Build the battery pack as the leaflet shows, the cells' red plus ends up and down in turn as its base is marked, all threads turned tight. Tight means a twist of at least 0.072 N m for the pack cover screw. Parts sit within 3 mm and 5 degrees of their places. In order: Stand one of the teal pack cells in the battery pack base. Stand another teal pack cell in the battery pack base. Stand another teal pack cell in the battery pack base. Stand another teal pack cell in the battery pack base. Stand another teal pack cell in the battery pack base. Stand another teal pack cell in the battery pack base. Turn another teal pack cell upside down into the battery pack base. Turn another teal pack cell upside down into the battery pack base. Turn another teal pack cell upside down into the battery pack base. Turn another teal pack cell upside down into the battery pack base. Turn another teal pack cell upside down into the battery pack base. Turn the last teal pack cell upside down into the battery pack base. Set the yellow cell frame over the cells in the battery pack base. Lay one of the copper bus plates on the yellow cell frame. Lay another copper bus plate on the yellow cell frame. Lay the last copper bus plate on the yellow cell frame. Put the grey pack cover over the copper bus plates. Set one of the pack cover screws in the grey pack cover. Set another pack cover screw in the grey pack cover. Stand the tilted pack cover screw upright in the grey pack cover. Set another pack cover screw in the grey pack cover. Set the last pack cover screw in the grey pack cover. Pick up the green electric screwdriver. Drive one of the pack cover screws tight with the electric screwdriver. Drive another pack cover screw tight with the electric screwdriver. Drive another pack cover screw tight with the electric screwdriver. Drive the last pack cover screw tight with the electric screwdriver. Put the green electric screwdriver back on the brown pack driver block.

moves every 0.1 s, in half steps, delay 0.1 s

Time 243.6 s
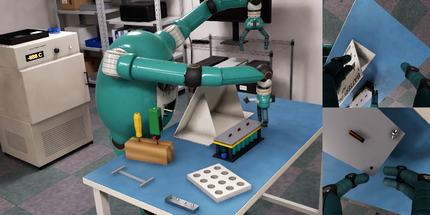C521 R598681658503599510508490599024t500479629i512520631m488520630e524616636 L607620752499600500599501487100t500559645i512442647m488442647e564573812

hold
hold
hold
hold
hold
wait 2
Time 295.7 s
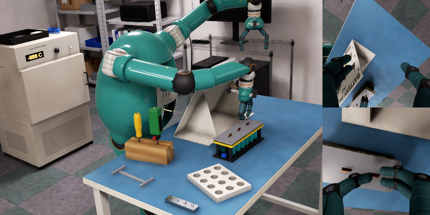C521 R573672651497600509544493590013t500484629i512515631m488515631e508615607 L607620752498600500599501487100t500559645i512442647m488442647e564573812

R444502407
R444502407500502500500
R443502404501502498500
R443502404
R443502404499502498500
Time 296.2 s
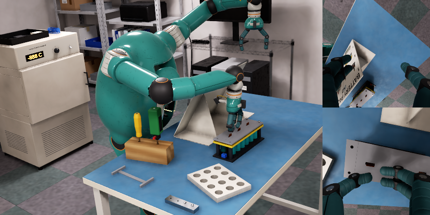C521 R558672625499600509545492589013t500484629i512515631m488515631e487614590 L607620752499600500599501487100t500559645i512442647m488442647e564573812

R444500407
R443502404
R443502404501502498500
R444502407
R444502407499502498500
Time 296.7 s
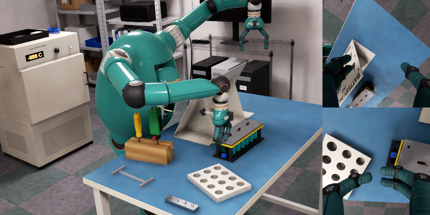C521 R544673601502600509546491588013t500484629i512515631m488515631e469612582 L607620753499600500599501487100t500559645i512442647m488442647e564573812

R443502404
R444500407
R443502404501502498500
R442502406
R442500406499502498500
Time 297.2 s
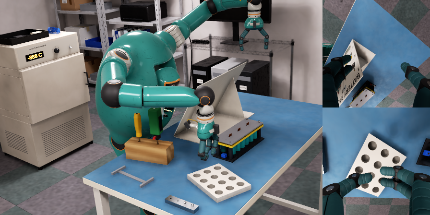C521 R527673573504600509547490587013t500484629i512515631m488515631e450608579 L607620752499600500599501487100t500559645i512442647m488442647e564573812

R443500404499502498500
R442504406499502498500
R447514411
R452528421499502498500
R466552444
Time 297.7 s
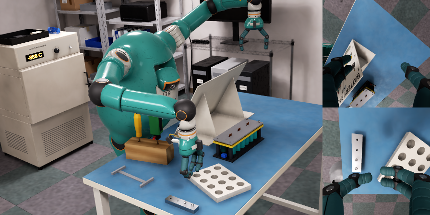C521 R512675547507599509548489587013t500484629i512515631m488515631e443608579 L607620752499600500599501487100t500559645i512442647m488442647e564573812

R479568465
R490568485
R497554497
R499530502
R500510500
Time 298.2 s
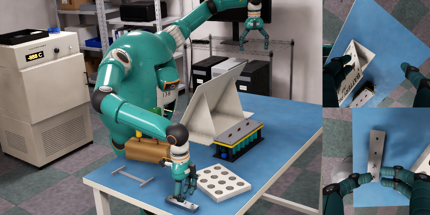C521 R508690541507599508549489587013t500484629i512515631m488515631e445614579 L607620752499600500599501487100t500559645i512442647m488442647e564573812

hold
hold
R500510500
R500518500
R499520502
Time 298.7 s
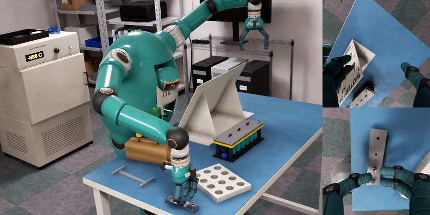C521 R508693541507599508549489587013t500484629i512515631m488515631e445615579 L607620753499600500599501487100t500559645i512442647m488442647e564573812

R502516501
R502514501
R500510500
R498506499
Rt500499501
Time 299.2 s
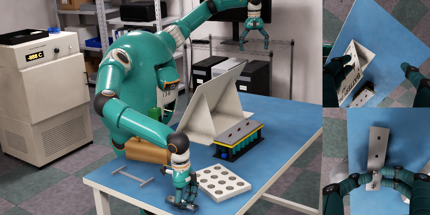C521 R508696541507599508549490587013t500485628i512515631m488515631e446618579 L607620753499600500599501487100t500559645i512442647m488442647e564573812

hold
Rt500504501i500495500m500495500
hold
Ri500495500m500495500
Rt500502501i500495500m500495500
Rt500500501i500497500m500495500
Rt500497501i500500499m500495500
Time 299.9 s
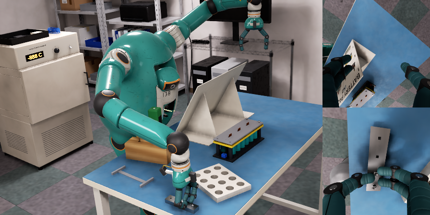C521 R508696541507599508549490587003t500489628i512510631m488509631e446618579 L607620753499600500599501487100t500559645i512442647m488442647e564573812

Rt500499500i500499499m500500499
hold
Rt500500501i500498500
R500502500
hold
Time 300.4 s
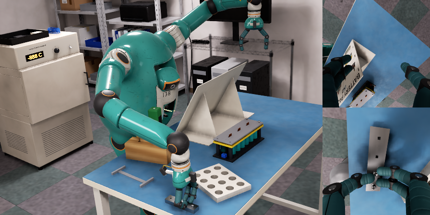C521 R508696541507599508549490587002t500489628i512509631m488507630e446618579 L607620753499600500599501487100t500559645i512442647m488442647e564573812

R500500500
hold
hold
R500496500
R500490500
R500478500t500501500
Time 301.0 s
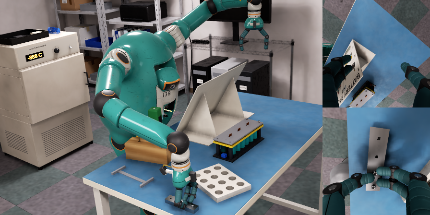C521 R508695541507599508549490587003t500488629i512509631m488507630e446617579 L607620752499600500599501487100t500559645i512442647m488442647e564573812

R500462500
R502442501e495464496
R502418501
R500414500
R500432500
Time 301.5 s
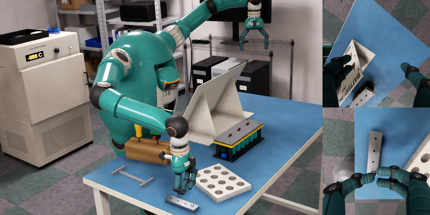C521 R508678541507599508549490587002t500488629i512509631m488508630e443608579 L607620753499600500599501487100t500559645i512442647m488442647e564573812

R500458500
R500482500
hold
hold
R511500520500496500500
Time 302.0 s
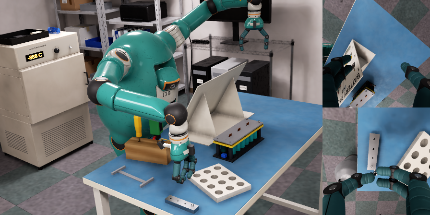C521 R508672541507599508549490587002t500489629i512509631m488508630e443605579 L607620752499600500599501487100t500559645i512442647m488442647e564573812

R521500544500490500500
R532500568500484500500
R539500587502482501500
R545498596502480501500
R546498599500478500500
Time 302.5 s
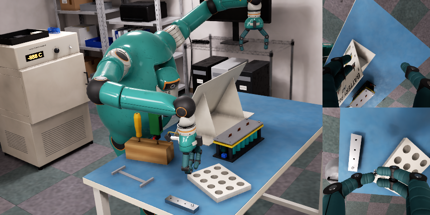C521 R516672560506599509536490593002t500489629i512509631m488508630e443605579 L607620752499600500599501487100t500559645i512442647m488442647e564573812

R546500599500478500500
R546502599502478501500
R546500599502478501500
R544500598502478501500
R544500600500478500500
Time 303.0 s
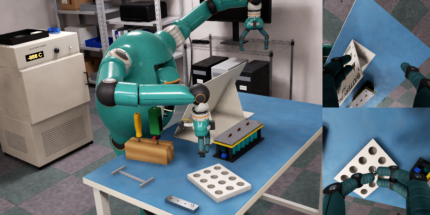C521 R529672588503599510516490598002t500489629i512509631m488508630e452608579 L607620752499600500599501487100t500559645i512442647m488442647e564573812

R544500598501478498500
R546500599502478499500
R545500596502478501500
R545500596500478500500e574510519
R541502593500480500500
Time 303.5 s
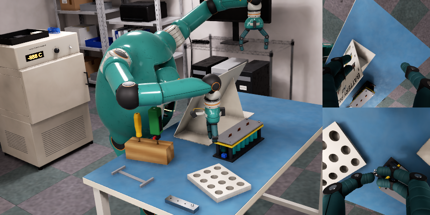C521 R540672612501599511497489599002t500489629i512509631m488508630e466612581 L607620752499600500599501487100t500559645i512442647m488442647e564573812

R531508572500486500500
R521512548502490501500
R512508524
R504502507501498498500
R500500500
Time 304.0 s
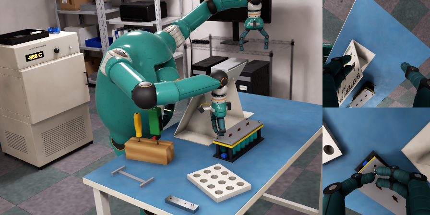C521 R546674626500599511487489599002t500489629i512509631m488508630e479615586 L607620752499600500599501487100t500559645i512442647m488442647e564573812

hold
hold
hold
R498508499
R496516501
R498518501
